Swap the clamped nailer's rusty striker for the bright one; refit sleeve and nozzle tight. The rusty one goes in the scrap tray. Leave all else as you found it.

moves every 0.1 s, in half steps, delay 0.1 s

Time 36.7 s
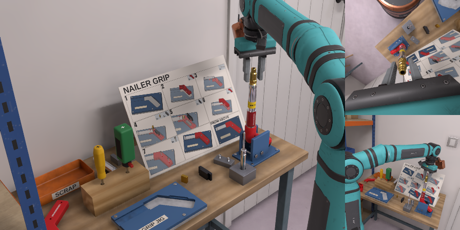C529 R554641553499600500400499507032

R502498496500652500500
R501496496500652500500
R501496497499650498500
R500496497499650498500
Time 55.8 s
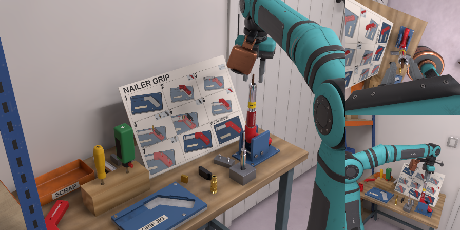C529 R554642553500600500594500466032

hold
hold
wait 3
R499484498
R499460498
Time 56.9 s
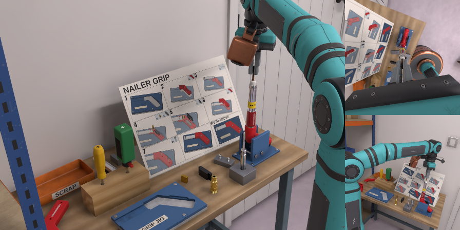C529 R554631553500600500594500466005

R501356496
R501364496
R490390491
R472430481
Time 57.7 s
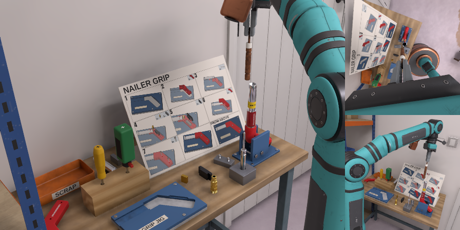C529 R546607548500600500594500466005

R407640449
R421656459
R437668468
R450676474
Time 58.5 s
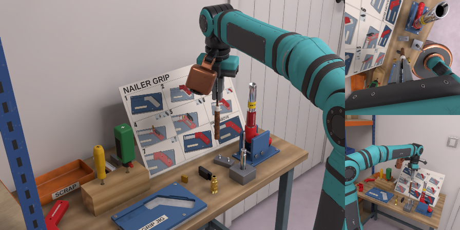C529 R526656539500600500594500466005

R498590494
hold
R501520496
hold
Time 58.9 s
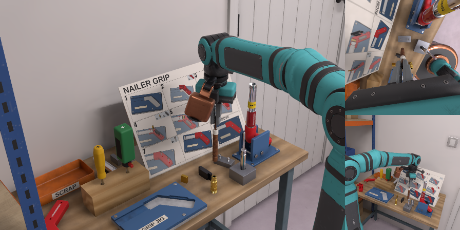C529 R525670538500600500594500466005

hold
hold
R502510499
R502522499
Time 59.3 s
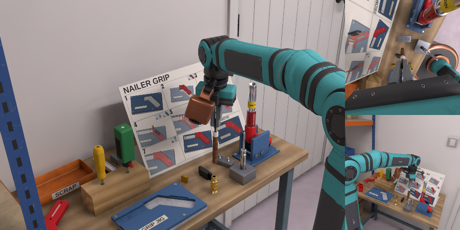C529 R525671538500600500594500466005

R502532499
R501534497
R501530497
R499524498
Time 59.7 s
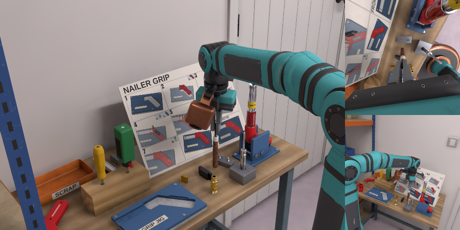C529 R525677538500600500594500466005

hold
hold
hold
hold
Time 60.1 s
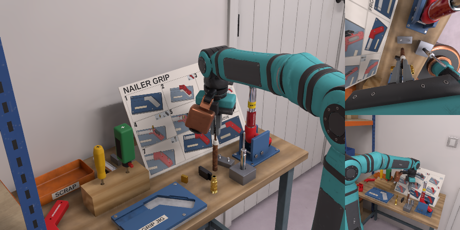C529 R525678538500600500594500466005

R501500497500500500525
hold
hold
hold
R501506497
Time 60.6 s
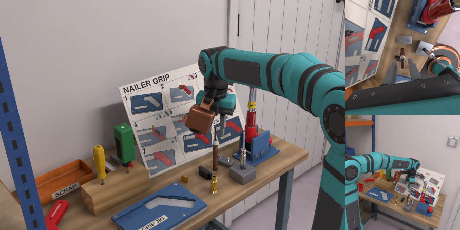C529 R525679538500600500594500466030

R501520497
R501532497
R499540498
R499536498
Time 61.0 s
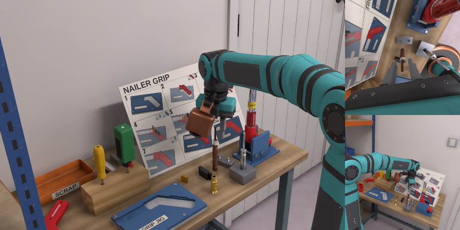C529 R525683538500600500594500466030

hold
R501512497
hold
hold
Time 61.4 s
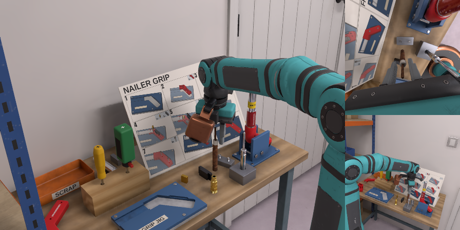C529 R525686538500600500594500466030

hold
R501496497500500500482
hold
hold
hold
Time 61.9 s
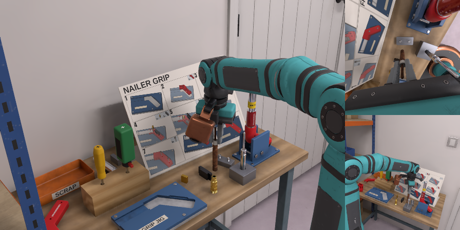C529 R525686538500600500594500466015

R499494498
R499478498500500500496
R501458497
R501436497
R501424497
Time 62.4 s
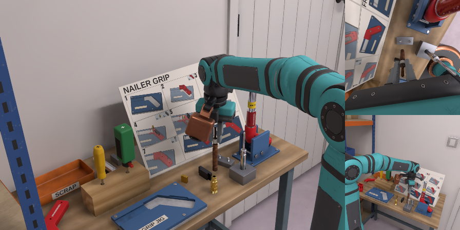C529 R525681538500600500594500466015

R501416497
R505414496500504500500
R522410485502520499500
R547410472500540500500
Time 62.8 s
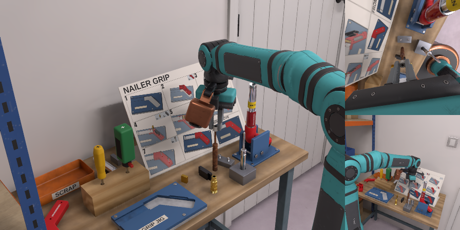C529 R525671538500600499594500465015

R579420456500566500500
R602438444500580500500
R598456446502572499500
R579470455502552499500
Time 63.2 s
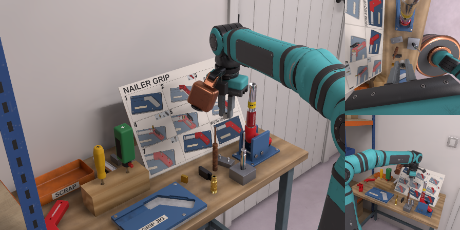C529 R537659532499600500577500437015

R551480470500530497500
R529488481499516499500
hold
hold
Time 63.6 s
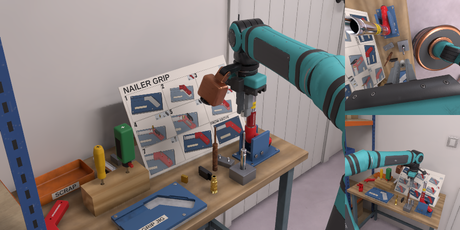C529 R545656528500600500565500424015

R503498497
hold
hold
R500512497
R500526497
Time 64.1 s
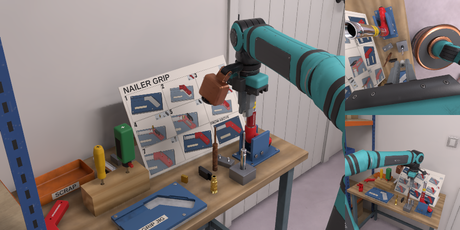C529 R546656527500600500564500423015

R501542496
R503548497
R503552497
R501548498
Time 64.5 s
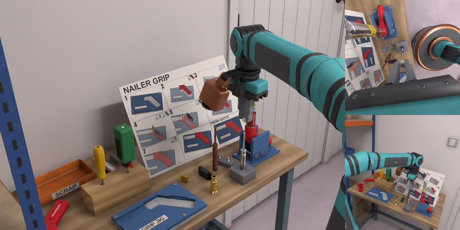C529 R546662527500600500564500423015

R500542497
R500534497
R500530497
R500526497
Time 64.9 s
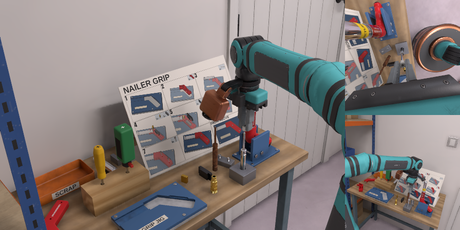C529 R546669527500600500564500423015

R498518499
hold
hold
hold
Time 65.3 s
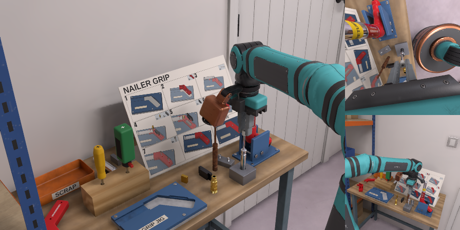C529 R546672527500600500564500423015

hold
R501520498
R501542498
R500562497
R500566497
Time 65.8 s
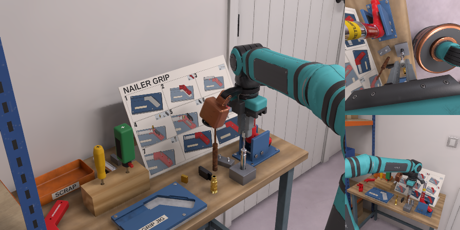C529 R546677527500600499564500423015

R500554497
R500538497
hold
R500508497
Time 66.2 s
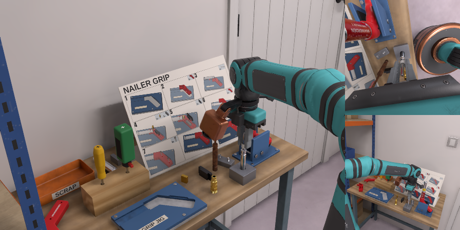C529 R546684527500600500564500423015

hold
hold
hold
R501498498500500500513
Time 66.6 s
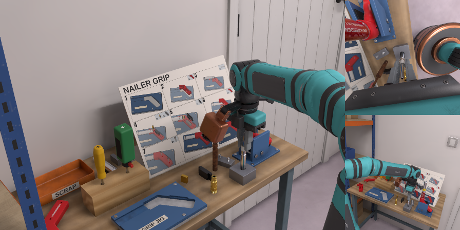C529 R546685527500600500564500423019

hold
hold
hold
R500490497
R500474497
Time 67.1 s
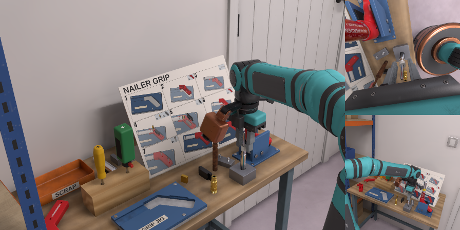C529 R546684527500600499564500423028

R498462496
R498454496
R498460496
R500470497
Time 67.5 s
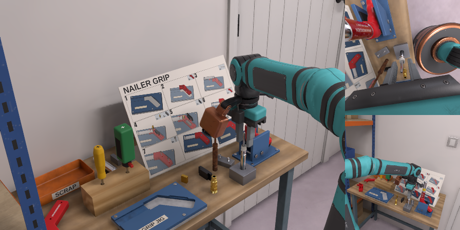C529 R546678527500600500564500423028

hold
hold
R500496500
hold
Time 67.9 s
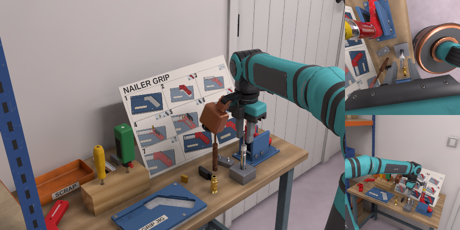C529 R546677527500600499564500423028

hold
hold
R500498497
hold
hold
R500498497501500498472
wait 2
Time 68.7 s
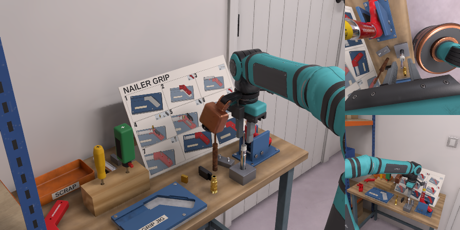C529 R546677527500600500564500423028

hold
hold
hold
hold
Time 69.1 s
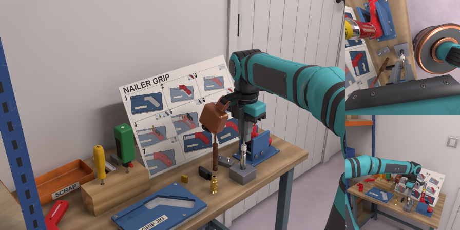C529 R546677527500600500564500423005

hold
R500488497
R500470497
R500450497
R501432498
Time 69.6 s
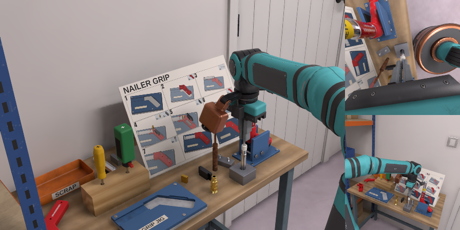C529 R545675527500600500564500423005

R501412498
R503392500
R504366501
R509346505
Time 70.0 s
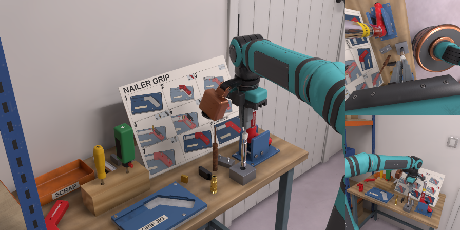C529 R546662527500600500564500423005

R515332510
R520326517
R524326528
R526328540
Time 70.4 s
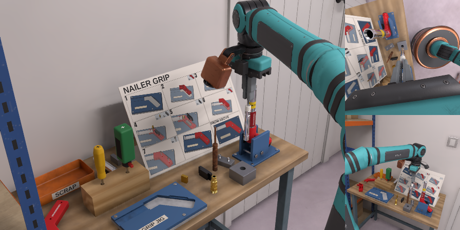C529 R548634530500600500564500423005

R529334558
R529344577
R527366593
R520396600
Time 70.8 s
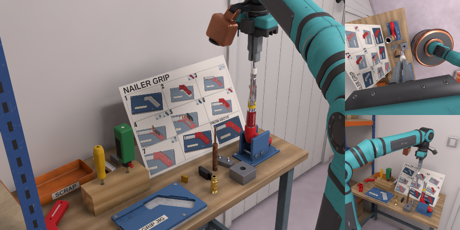C529 R553610540500600500564500423005

R515438588
R508478562
R505502535502500501500
R501510514
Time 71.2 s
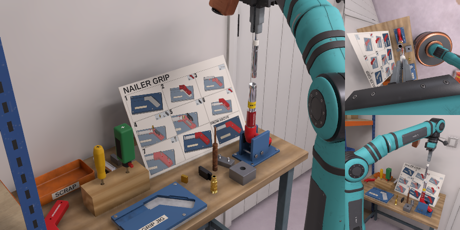C529 R554603552500600500564499423005

hold
hold
hold
hold
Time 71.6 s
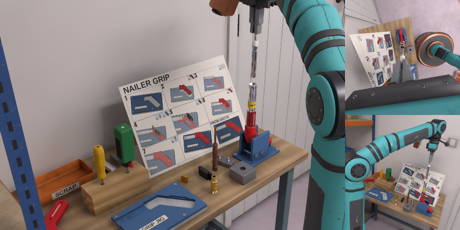C529 R554604553500600500564500423005

R501504498
R501512498
R501520498
R501522498
R500522497
